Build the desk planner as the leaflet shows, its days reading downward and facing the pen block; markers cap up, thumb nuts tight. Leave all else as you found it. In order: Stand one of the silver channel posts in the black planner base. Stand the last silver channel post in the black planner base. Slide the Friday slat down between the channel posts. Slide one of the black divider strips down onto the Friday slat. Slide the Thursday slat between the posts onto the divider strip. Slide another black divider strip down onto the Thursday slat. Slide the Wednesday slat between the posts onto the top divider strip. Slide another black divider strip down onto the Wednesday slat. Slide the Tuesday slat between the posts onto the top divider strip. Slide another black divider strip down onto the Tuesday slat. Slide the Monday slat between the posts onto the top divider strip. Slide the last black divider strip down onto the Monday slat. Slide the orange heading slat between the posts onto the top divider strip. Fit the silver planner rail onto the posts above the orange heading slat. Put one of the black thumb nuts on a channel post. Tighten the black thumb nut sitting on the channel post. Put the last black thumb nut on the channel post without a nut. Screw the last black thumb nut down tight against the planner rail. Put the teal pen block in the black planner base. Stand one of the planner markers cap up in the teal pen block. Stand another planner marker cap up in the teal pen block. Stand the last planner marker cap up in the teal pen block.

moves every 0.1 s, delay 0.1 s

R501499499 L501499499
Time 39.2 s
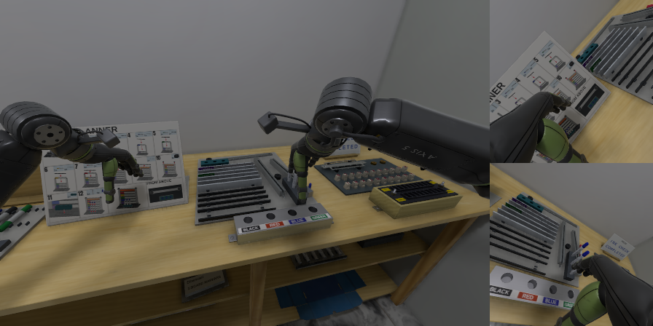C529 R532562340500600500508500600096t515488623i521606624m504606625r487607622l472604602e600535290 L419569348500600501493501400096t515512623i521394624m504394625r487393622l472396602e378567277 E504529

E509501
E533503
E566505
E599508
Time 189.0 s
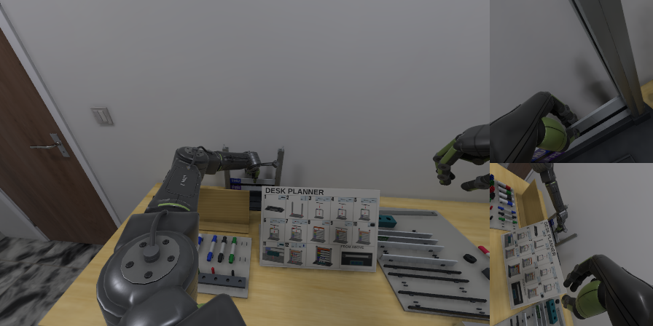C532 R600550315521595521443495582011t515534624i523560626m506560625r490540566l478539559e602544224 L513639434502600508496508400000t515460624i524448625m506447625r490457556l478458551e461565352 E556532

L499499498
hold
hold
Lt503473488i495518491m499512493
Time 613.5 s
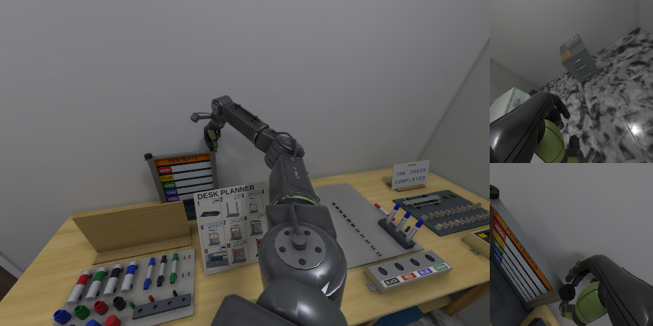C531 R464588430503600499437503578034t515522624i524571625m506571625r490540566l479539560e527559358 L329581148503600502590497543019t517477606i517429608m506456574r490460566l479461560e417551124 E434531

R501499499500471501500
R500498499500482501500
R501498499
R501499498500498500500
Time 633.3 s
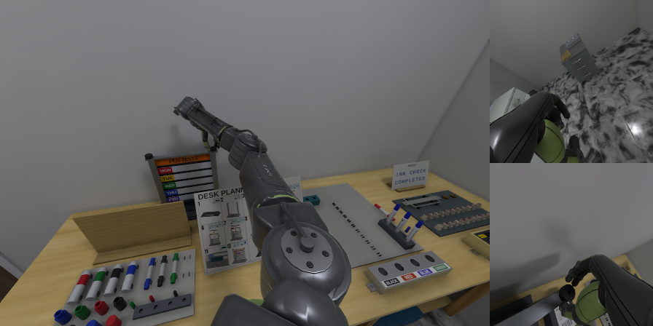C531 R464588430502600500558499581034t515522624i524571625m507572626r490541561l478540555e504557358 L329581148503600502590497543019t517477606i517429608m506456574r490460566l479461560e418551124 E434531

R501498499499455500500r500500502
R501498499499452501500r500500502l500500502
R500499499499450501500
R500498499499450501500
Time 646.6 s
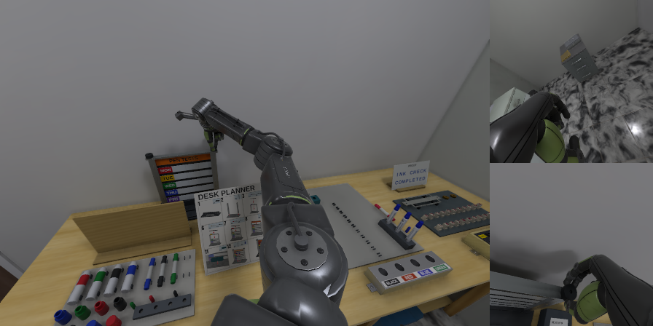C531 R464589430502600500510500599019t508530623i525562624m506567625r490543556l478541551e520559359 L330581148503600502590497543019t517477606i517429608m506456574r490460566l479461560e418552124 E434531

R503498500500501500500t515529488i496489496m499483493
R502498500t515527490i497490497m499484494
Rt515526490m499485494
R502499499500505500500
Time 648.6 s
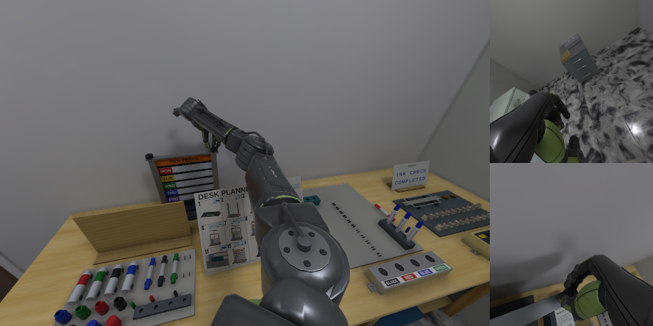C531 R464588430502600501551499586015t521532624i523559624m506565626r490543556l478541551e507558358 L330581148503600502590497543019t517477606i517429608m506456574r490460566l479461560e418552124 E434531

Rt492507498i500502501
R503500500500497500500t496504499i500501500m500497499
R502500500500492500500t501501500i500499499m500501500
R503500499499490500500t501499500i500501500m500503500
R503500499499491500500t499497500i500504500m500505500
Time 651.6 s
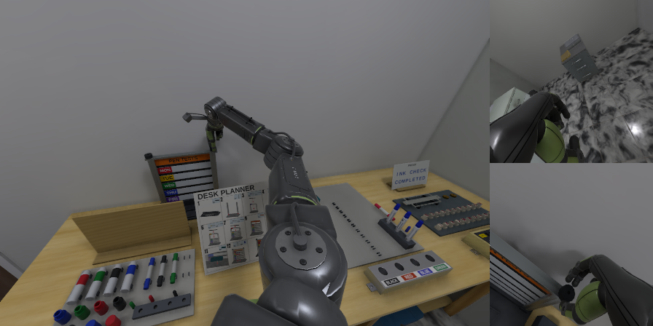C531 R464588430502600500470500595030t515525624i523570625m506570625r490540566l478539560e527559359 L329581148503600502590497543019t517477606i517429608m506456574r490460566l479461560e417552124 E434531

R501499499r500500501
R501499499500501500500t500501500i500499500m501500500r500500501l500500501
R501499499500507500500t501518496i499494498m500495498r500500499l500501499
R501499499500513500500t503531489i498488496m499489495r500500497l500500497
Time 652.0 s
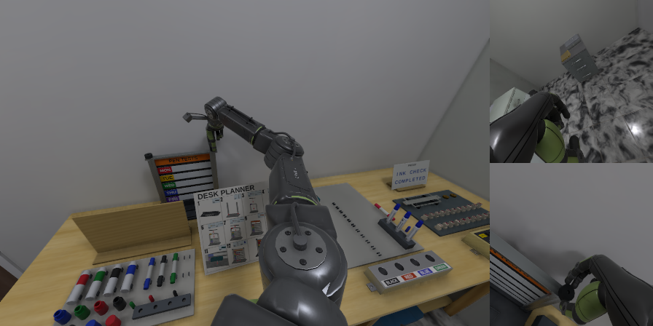C531 R465588430502600500470500596027t515525624i524567625m506567625r490540566l479539560e527559359 L329581148503600502590497543019t517477606i517429608m506456574r490460566l479461560e417552124 E434531

R501499499500519500500t504533486i498483494m499485493
R501499500501524500500t505527489i498484495m499486494r500500497l501500497
R501499500501527500500t507530488i498482494m500484494r500500497
R501499499500526500500t509531487i497482494m500483493r500500497l501501498
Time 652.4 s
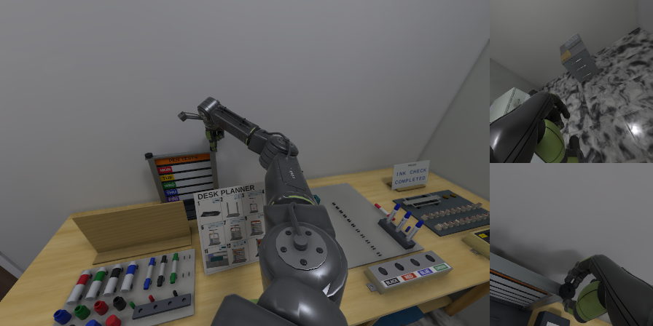C531 R465588430502600500497500600020t511531623i525567625m506566624r490540563l479539556e523559359 L329581148503600502590497543019t517477606i517429608m506456574r490460566l479461560e417552124 E434531

R502499499500522500500t512531487r500500497l500500498
R502499500500517500500l500500498
R502499500500510500500t517531487r500501497l500500498e490496500
hold
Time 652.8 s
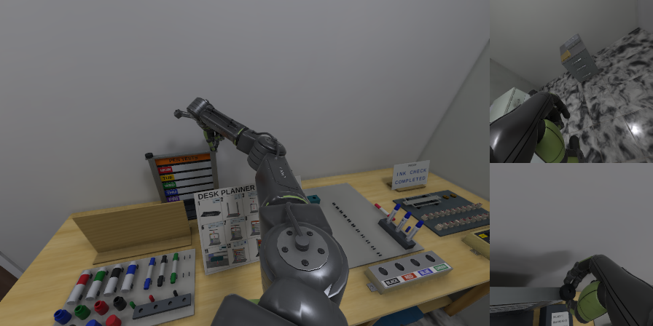C531 R465588430502600500529499596018t505531623i525564624m507566624r491540559l479540554e515559359 L329581148503600502590497543019t517477606i517429608m506456574r490460566l479461560e418552124 E434531

Rt520530488i496487496m498484494l500501499
Rt521529488m498485494r499501499l500501499
R502499499500500500500t516522493i497490497m499489496
R502499500500496500500t505508499i499496499m500496499r500500499
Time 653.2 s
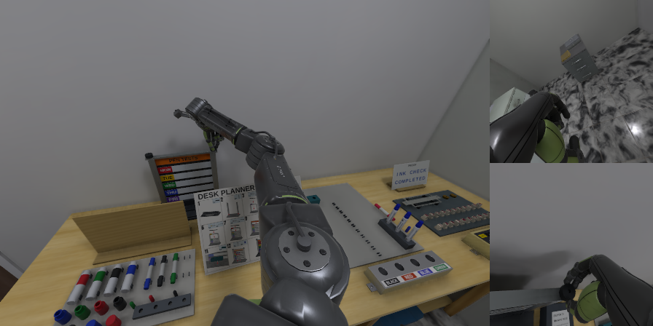C531 R464588430502600500531499595019t507531623i525564625m506565624r490541557l479540552e514558359 L329581148502600502590497543019t517477606i517429608m506456574r490460566l479461560e418552124 E434531

R502499500500492500500t498500500i500500499m501501500r501499501l500499501
R501499500500492500500t498498500i500502500m501503500
R501499499500493500500t499496499i500504500m501506500
Rt504486500i500513500m500513500r499500503l500500503
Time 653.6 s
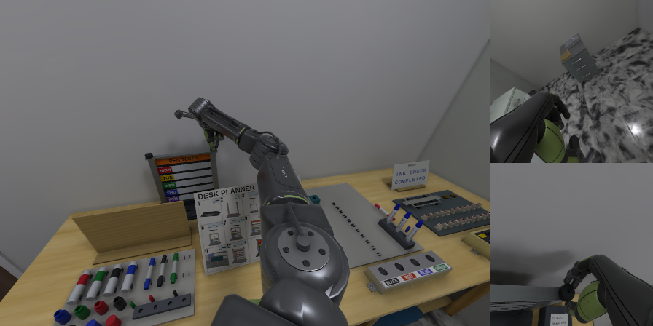C531 R465588430502600500522499598023t506528623i526566625m507567624r491540558l478540552e517559359 L329581148503600502590497543019t517477606i517429608m506456574r490460566l479461560e418552124 E434531

Rt507487500i499512500m499509500r499499504
Rt507492501i498507500l500500502
Rt505498501m499500501r500501504l500500502
Rm500500501r500501504
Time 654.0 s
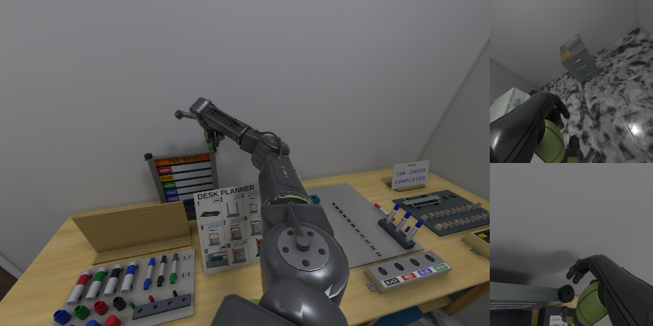C531 R465588430502600501519499598047t512516624i525578625m507577625r490539561l478540555e518559359 L329581148503600502590497543019t517477606i517429608m506456574r490460566l479461560e417552124 E434531

hold
Rt501501500r500500502l500500502
Lt500502504i500497506m500500504
Lt501511514i501486515m499496523
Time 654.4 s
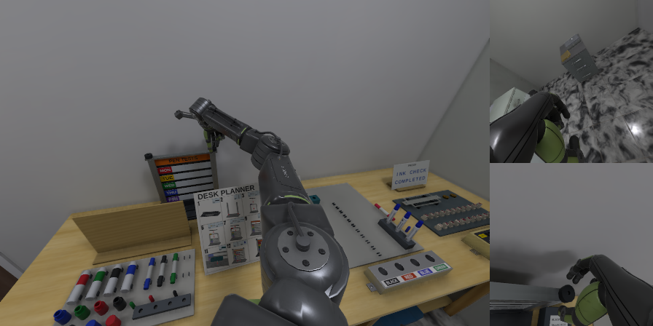C531 R465588430502600501519499598046t514516624i524577625m506577626r490540566l478540558e518559359 L329581148503600502590497543019t517477606i517429608m506456574r490460566l479461560e418552124 E434531

Ri500500501l501500501 Lt502523517i501473516m498472544
Lt498530511i504471508m498448543
Lt498523503i506484502m499445525
Rl500499501 Lt497512499i506493499m503464506
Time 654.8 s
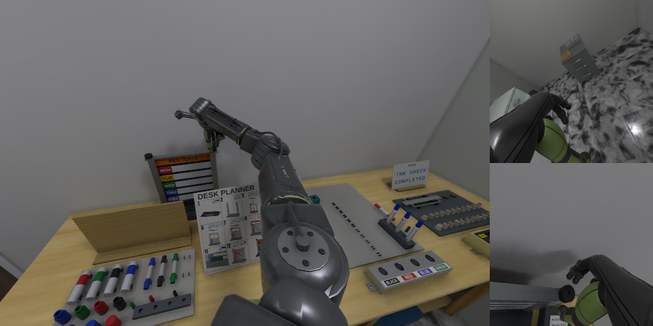C531 R465588430502600501519499598046t515516624i524578626m507577626r490540566l479540559e518559359 L329581148503600502590497543080t517504624i519398625m504419623r490460566l479461560e418552124 E434531

Lt499505499i503498500m502484500
hold
hold
hold
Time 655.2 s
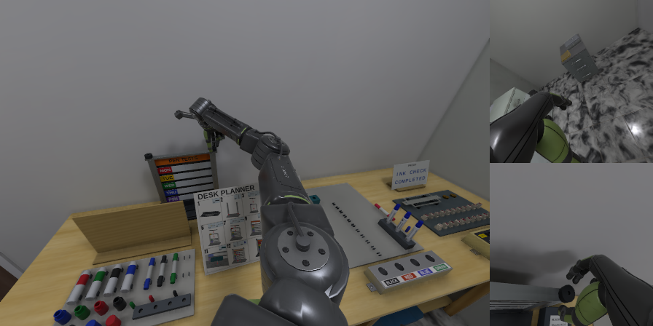C531 R465588430502600501519499598046t515516624i524577626m507577626r490540566l478539560e518559359 L329581148503600502590497543096t515512623i524394624m506394625r490460566l479461560e418552124 E434531

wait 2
R501491499 Lt500492502i500504501m500506500
R502483497 Lt500482502i500512501m500513500
R504476489 Li500513500m500513500
R505472480 Lt500488500i500511500m500513500
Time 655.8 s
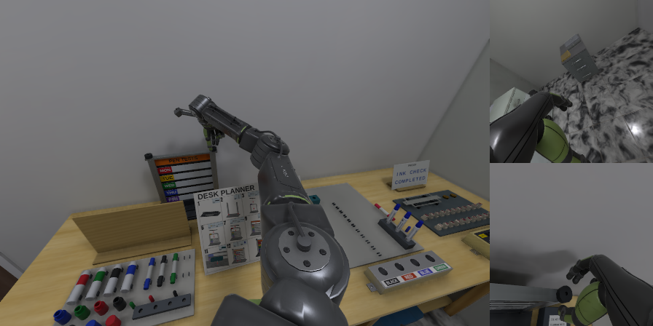C531 R465585430502600500519499598046t515516624i524577626m507577626r490540566l478539560e518558359 L329581148503600502590497543089t515504624i523400626m506400625r490460566l479461560e418552124 E434531

R506467479 Lt500491499i500512500m500512500
R505464483 Li500506500m500506500
R503469491 Lt500496500i500505500m500505500
R501478497 Li500501500m500501500
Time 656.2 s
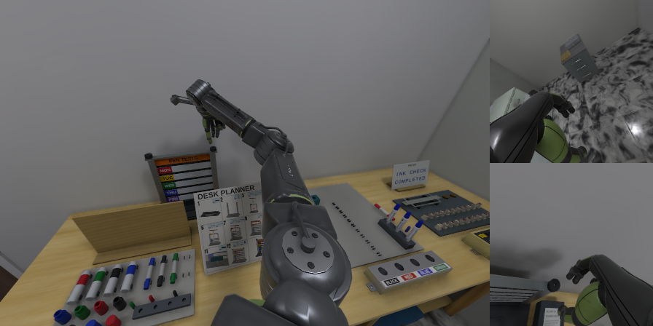C531 R466572422501600501519499598046t515516624i524577626m507577626r490540566l478539560e520555359 L329581148502600502590497543059t515490624i523415625m506415625r490460566l479461560e417552124 E434531

R500489499 Lt500493500i500503500m500503500r500500499l500499499
R500496499 Lt500498500i500501500m500501500r500500501l500499500
Lt500492500i500505500m500505500r500500499l500500499
Lt500503500i500501500m500501500r500500501l501500500
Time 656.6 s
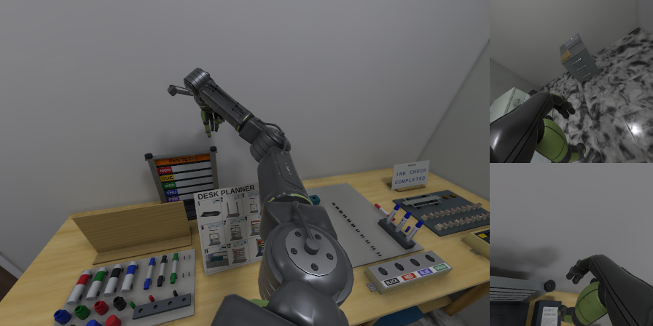C531 R466566422502600500519499598046t515516624i524577626m507577626r490540566l478539560e518553359 L329581148503600502590497543052t515485624i523417625m506418625r490460565l478461559e418552124 E434531

B500500499
B496496491
R501499500 B490490477
B482484460
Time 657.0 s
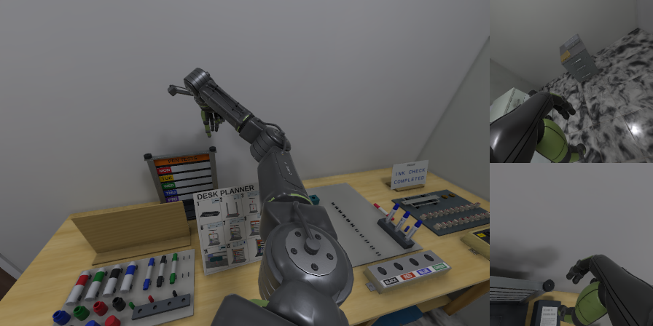C531 R467566422502600501519499598046t515516624i524577626m507577626r490540566l478539560e518553359 L330581148503600502590497543053t515487624i523419625m506419625r490460566l479461559e418552124 E434531

B476479447
B472476438
B470474434
R499499498500499500500 B469474433
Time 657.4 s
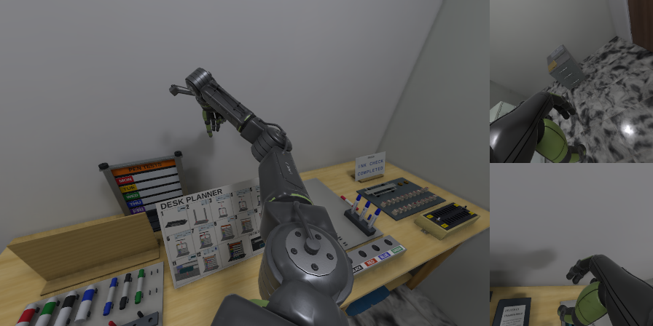C531 R468566422502600500519499598046t515516624i524577626m507577626r490540566l478539560e519553359 L330580148502600502590497543053t515487624i523419625m506419625r490460566l479461559e419552123 E434531

B472475437
B476479445
B482484458
B488490473
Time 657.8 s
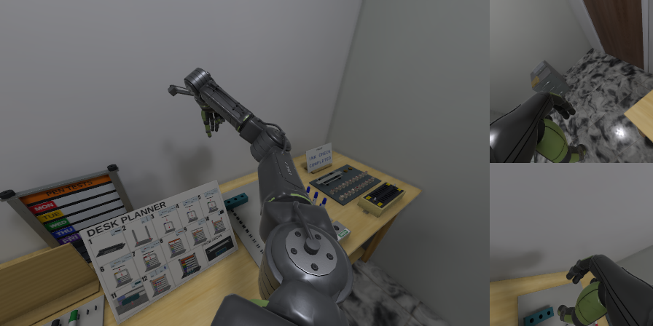C531 R466566422501600500518500598046t515516624i524577626m507577626r490540566l478539560e517553358 L329580148502600502590497543054t515487624i523419625m506419625r490460566l479461559e416552123 E434531

B495495487
B497495490
B495488478
B490479460
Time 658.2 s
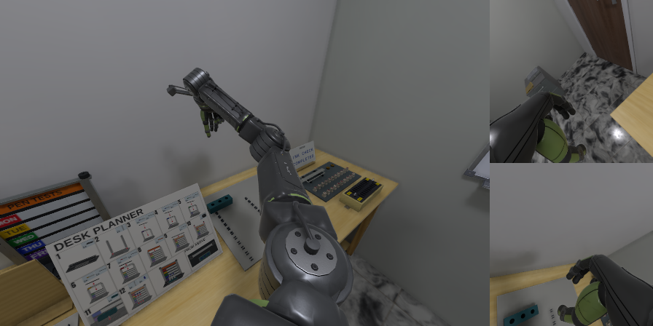C531 R466566421502600501518499598046t515516624i524577626m507577626r490540566l478539560e517553359 L329581147503600502590497543054t515487624i523419625m506419625r490460566l479461559e417552124 E434531

B485471446
B482466438
B481464433
B481464432
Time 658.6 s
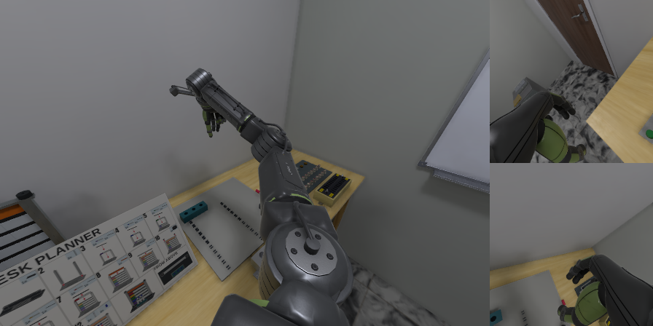C531 R468566422502600500518499598046t515516624i524577626m507577626r490540566l478539560e520553359 L330581149502600502590497543054t515487624i523419625m506419625r490460566l479461559e419551124 E434531

B483468438
B485473448
B489480460
B494488476
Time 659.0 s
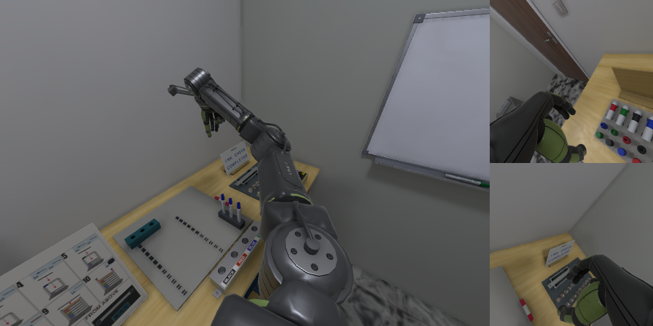C531 R466566421502600500518500598046t515516624i524577626m507577626r490540566l478539560e517553358 L329580147502600502590497543054t515487624i523419625m506419625r490460566l479461559e417552123 E434531

B498494489
B500493488
B500486475
B499476458
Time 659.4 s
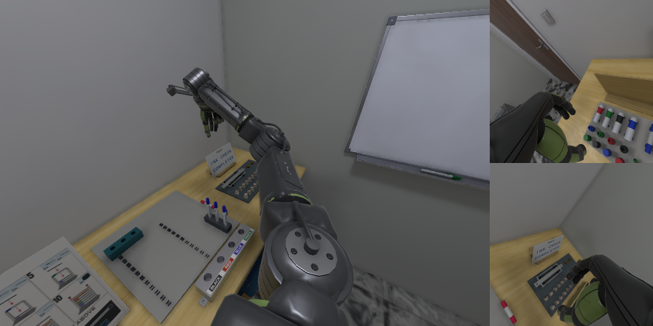C531 R466566421502600501518499598046t515516624i524577626m507577626r490540566l478539560e517553359 L329581147503600502590497543054t515487624i523419625m506419625r490460566l479461559e417552125 E434531

B497467444
B497462436
B497459431
B497461433
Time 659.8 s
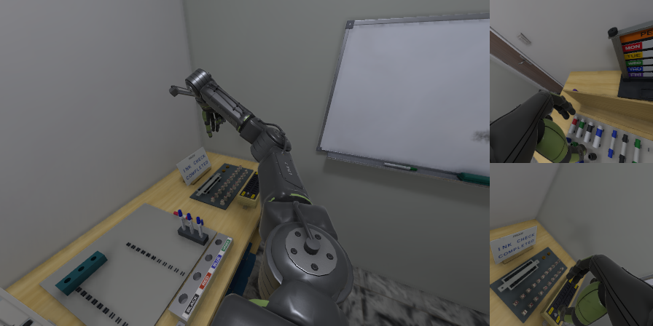C531 R468566423502600500518499598046t515516624i524577626m507577626r490540566l478539560e519553360 L330581149502600502590497543054t515487624i523419625m506419625r490460566l479461559e418551125 E434531

B497464438
B497470448
B498477460
B499487476
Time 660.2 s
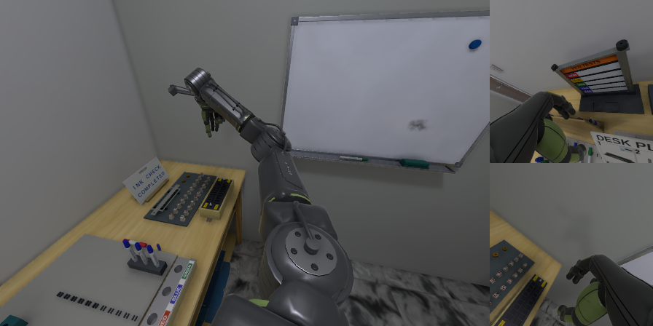C531 R467566421502600500518500598046t515516624i524577626m507577626r490540566l478539560e518553358 L329580147503600502590497543054t515487624i523419625m506419625r490460566l479461559e417552123 E434531

B500494489
B502494488
B506487475
B509477458
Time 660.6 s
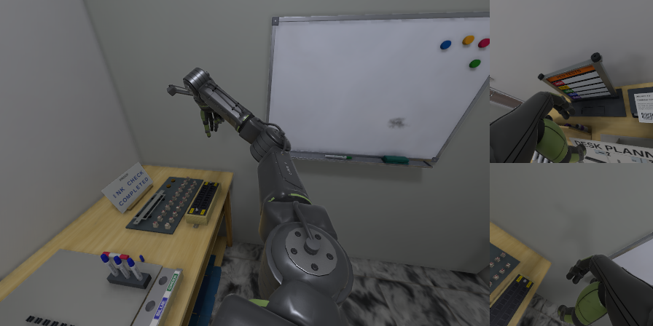C531 R466565421502600501518499598046t515516624i524577626m507577626r490540566l478539560e517553359 L329581147503600502590497543054t515487624i523419625m506419625r490460566l479461559e417552124 E434531

B511469444
B512463435
B513461432
B512462434
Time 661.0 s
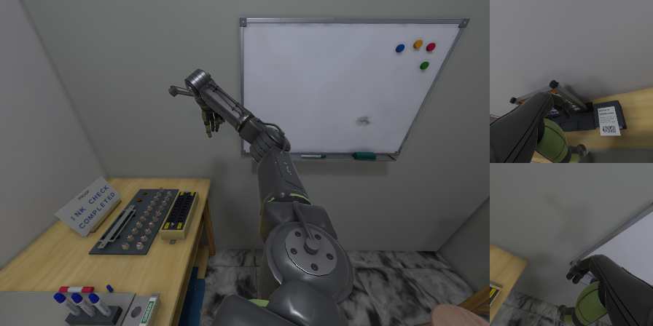C531 R467566423502600500518499598046t515516624i524577626m507577626r490540566l478539560e518553360 L330581149503600502590497542054t515487624i523419625m506419625r490460566l479461559e418551125 E434531

B511465438
B509471447
B507478460
R499497496 B505487476
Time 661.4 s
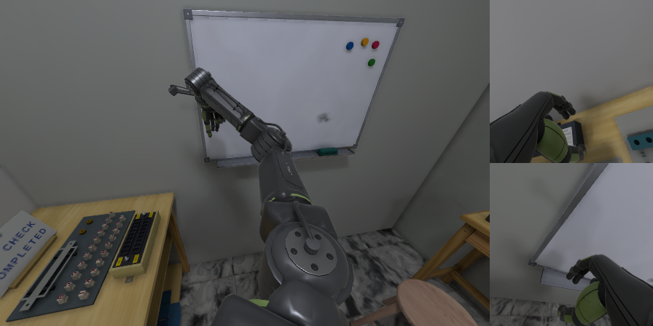C531 R467566421502600500518500598046t515516624i524577626m507577626r490540566l478539560e518553358 L330580147503600502590497543054t515487624i523419625m506419625r490460566l479461559e418552122 E434531

hold
hold
hold
hold
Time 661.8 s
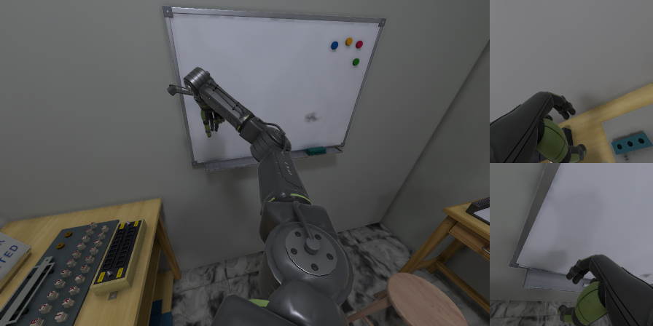C531 R466566421502600500518499598046t515516624i524577626m507577626r490540566l478539560e518553358 L329581147503600502590497543054t515487624i523419625m506419625r490460566l479461559e418552123 E434531

hold
hold
hold
hold
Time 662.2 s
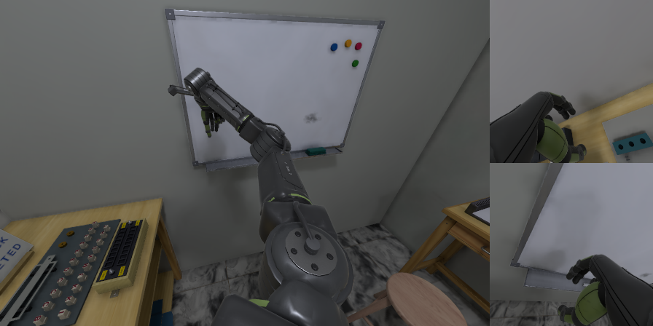C531 R466566422502600500518499598046t515516624i524577626m507577626r490540566l478539560e518553359 L329581148503600502590497543054t515487624i523419625m506419625r490460566l479461559e417552124 E434531

hold
hold
E508501
E527504
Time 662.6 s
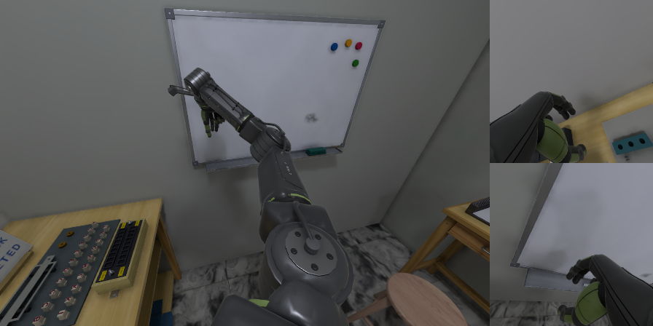C531 R466566422502600500518499598046t515516624i524577626m507577626r490540566l478539560e518553359 L329581148503600502590497543054t515487624i523419625m506419625r490460566l479461559e418552124 E434531

E554509
E584514
E612518
E636522
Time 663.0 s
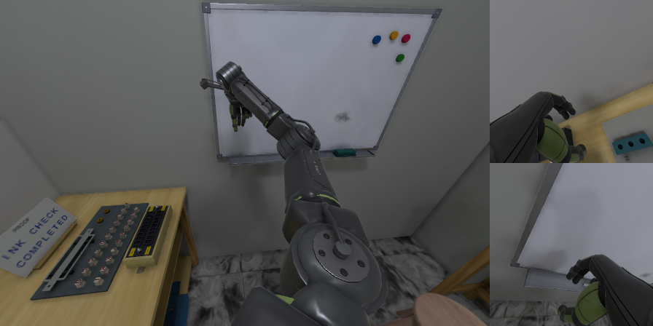C533 R504565425502600500536499593046t515516624i524577626m507577626r490540566l478539560e542552353 L317580182503600501597497525054t515487624i523419625m506419625r490460566l479461559e399551142 E445533

E653525
E663527
E666527
E661526
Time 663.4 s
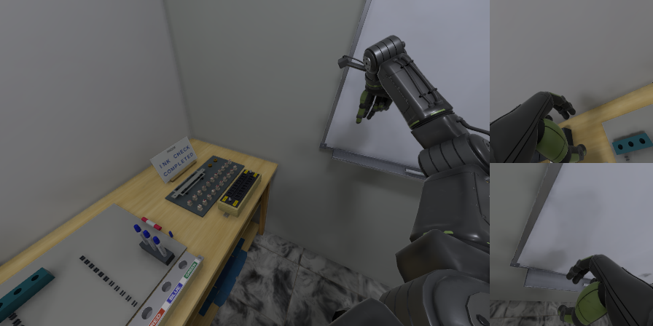C539 R619563386502600499584499554046t515516624i524577626m507577626r490540566l478539560e608550306 L325578299503600499593497463054t515487624i523419625m506419625r490460566l479461559e368549218 E481539

E649524
E630521
E605518
E576513
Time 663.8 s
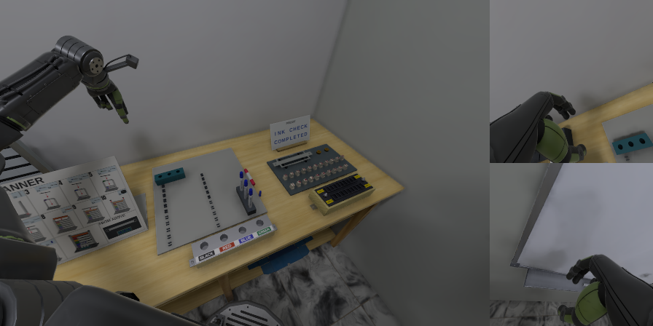C545 R691561279501600498599499490046t515516624i524577626m507577626r490540566l478539560e632548223 L407576394502600498550497413054t515487624i523419625m506419625r490460566l479461559e390546304 E519545

E544507
hold
hold
hold
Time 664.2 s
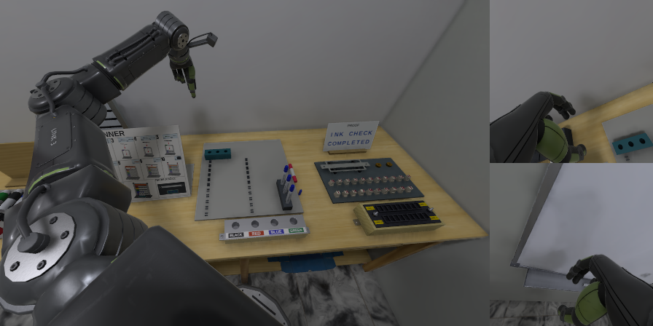C548 R697560229500600498594499465046t515516624i524577626m507577626r490540566l478539560e626547190 L452575413501600497526497403054t515487624i523419625m506419625r490460566l479461559e413546330 E534548

hold
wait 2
L501507499500501500500
L503516498499501500500
L506527497498502500500
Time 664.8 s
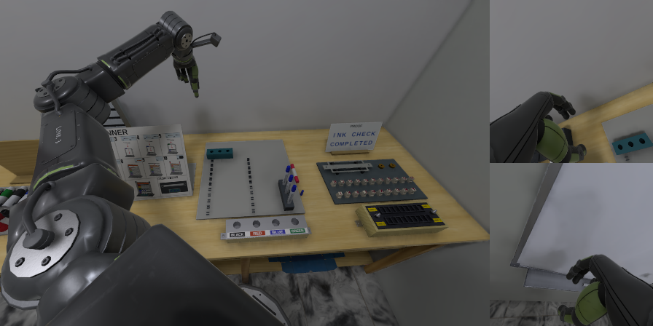C548 R697560228500600498593499464046t515516624i524577626m507577626r490540566l478539560e626547189 L454576413501600497525497403054t515487624i523419625m506419625r490460566l479461559e413546331 E534548

L508537497497503499500
L510547497497504499500
L511553496497505499500
L512556495496505499500
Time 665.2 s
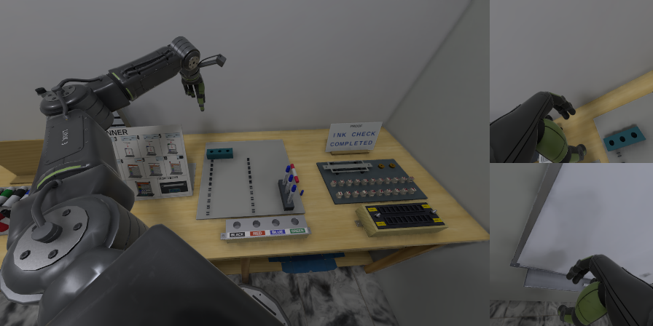C548 R697560228500600498593499464046t515516624i524577626m507577626r490540566l478539560e626547189 L457592412502600493520493402054t515487624i523419625m506419625r490460566l479461559e413550331 E534548

L512556496496505499500e509510506
L512555496496505500500e512511507
L512553496497505500500
L511549496497504499500
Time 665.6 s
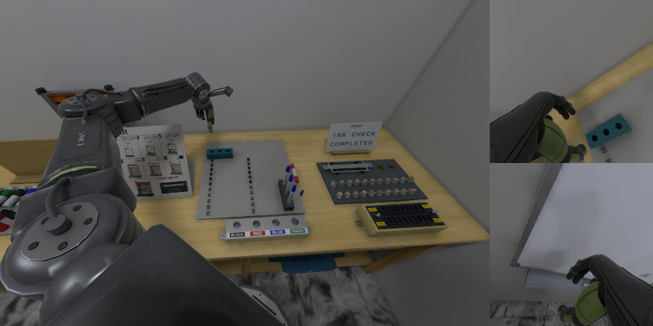C548 R697560228500600498593499464046t515516624i524577626m507577626r490540566l478539560e626547189 L463617411502599487513487402054t515487624i523419625m506419625r490460566l479461559e417555333 E534548

L509541497498503499500
L506531497498503500500
R499499499 L504520498
L502509499
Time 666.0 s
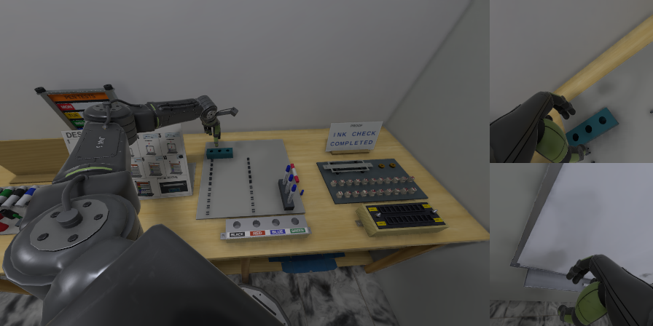C548 R697559228500600498593499464046t515516624i524577626m507577626r490540566l478539560e626547189 L467635409501598482507482402054t515487624i523419625m506419625r490460566l479461559e422562335 E534548

L500502499500500499500
hold
hold
hold
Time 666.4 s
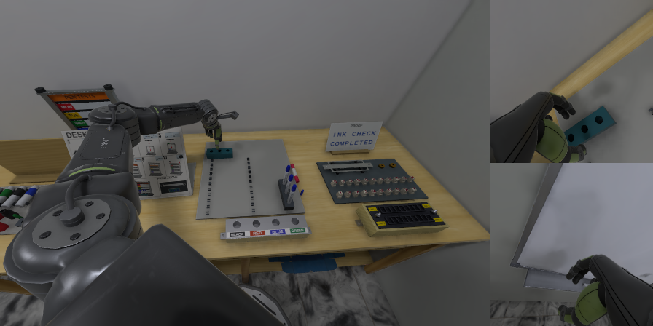C548 R697559228500600498593499464046t515516624i524577626m507577626r490540566l478539560e626547189 L468638409502598482507482402054t515487624i523419625m506419625r490460566l479461559e423563336 E534548

hold
hold
L500499500
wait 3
L499506499
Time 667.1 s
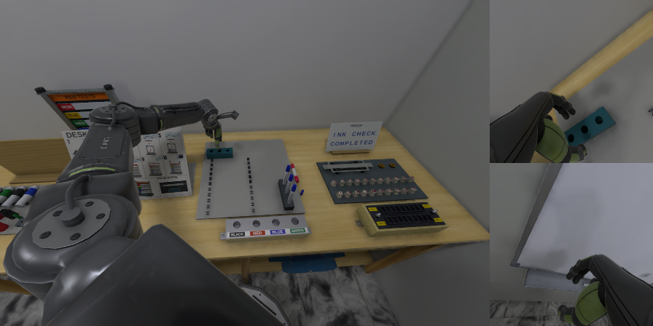C548 R697559228500600498593499464046t515516624i524577626m507577626r490540566l478539560e626547189 L468638409502598482507482402054t515487624i523419625m506419625r490460566l479461559e423563336 E534548

L499513499
L498518499
L498519499499500500500
L499518499
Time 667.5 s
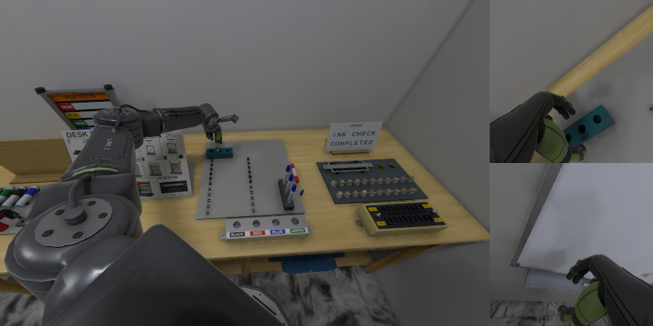C548 R697559228500600498593499464046t515516624i524577626m507577626r490540566l478539560e626547189 L468643409502598482507482402054t515487624i523419625m506419625r490460566l479461559e424565336 E534548

L500516499
L499513499
L499509499
L499504499
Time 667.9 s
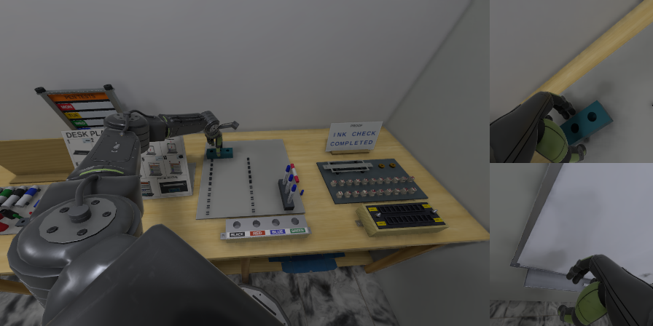C548 R697559228500600498593499464046t515516624i524577626m507577626r490540566l478539560e626547189 L468650409502598481506480402054t515487624i523419625m506419625r490460566l479461559e427568336 E534548

hold
hold
hold
Lt500495500i500505500m500505500
hold
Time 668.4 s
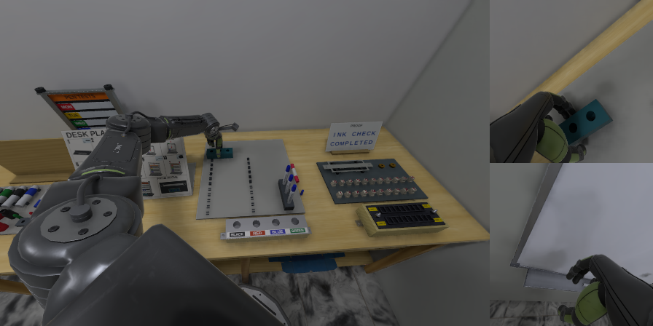C548 R697559228500600498593499464046t515516624i524577626m507577626r490540566l478539560e626547189 L468652409502598481507481402053t515487624i523419625m506419625r490460566l479461559e427569337 E534548

Lt500495500i500505500m500505500
Lt500496500i500505500m500505500
Lt500496500i500505500m500505500
Li500505500m500505500
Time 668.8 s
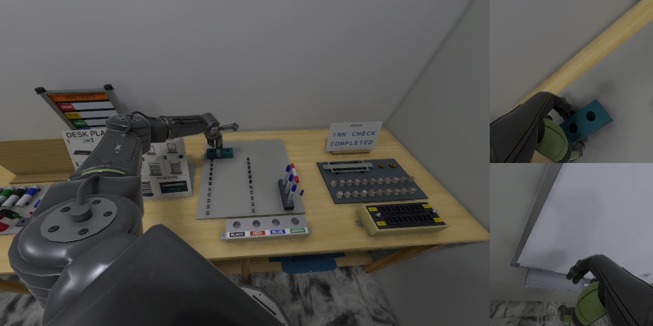C548 R697559228500600498593499464046t515516624i524577626m507577626r490540566l478539560e626547189 L468652409502598481507481402041t515481624i523426625m506426625r490460566l479461559e427569337 E534548

Lt500501500i500501500m501500500
Lt500492499i500503499m500503499r500500499
Lt501483497i499506499m500506498r500500497l500500498
Lt502478495i499510498m500509497
